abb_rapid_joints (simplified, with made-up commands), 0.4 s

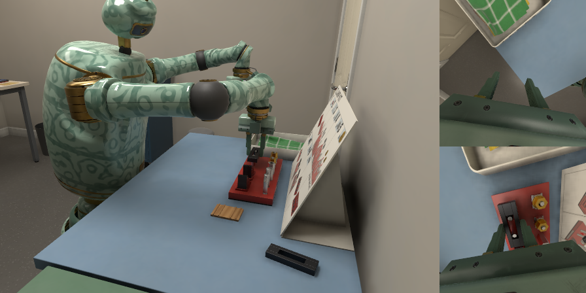R joints 111 19 -95 87 -118 105 -41, 559 -60 62, 0 0 -100, 97 -24 0, 32. L joints 116 50 -86 107 142 -122 36, 514 236 144, 0 -1 -100, -90 -44 0, 55. Torso joints 186. Base. Camera 467 -986 430, -2 93 -36, 100 3 2
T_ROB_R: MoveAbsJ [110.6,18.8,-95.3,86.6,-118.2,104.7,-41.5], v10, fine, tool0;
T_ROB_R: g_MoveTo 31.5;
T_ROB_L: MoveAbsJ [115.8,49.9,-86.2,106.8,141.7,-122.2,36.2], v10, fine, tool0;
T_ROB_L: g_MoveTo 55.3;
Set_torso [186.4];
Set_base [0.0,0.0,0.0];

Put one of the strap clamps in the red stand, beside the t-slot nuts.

T_ROB_R: MoveAbsJ [109.6,18.8,-95.6,86.8,-118.7,103.8,-40.8], v30, fine, tool0;
T_ROB_R: g_MoveTo 0.7;
Set_base [0.1,-0.2,0.0];
